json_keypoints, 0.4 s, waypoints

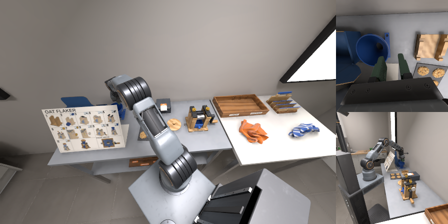R 660 -63 168, 24 -10 -97, -49 -87 -4, 30. Base. Head -44 49. Camera -4 112 742, 47 -46 -76, -70 -72 0
{"arm": {"points": [631.2, -51.6, 284.1, 672.8, -41.0, 169.2, 648.2, -84.9, 167.3]}, "base": [0.0, 0.0, 0.000], "head": [-0.774, 0.859]}

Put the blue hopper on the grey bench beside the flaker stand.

{"arm": {"points": [640.8, -39.8, 283.7, 684.2, -30.1, 169.5, 665.3, -76.8, 169.4]}}
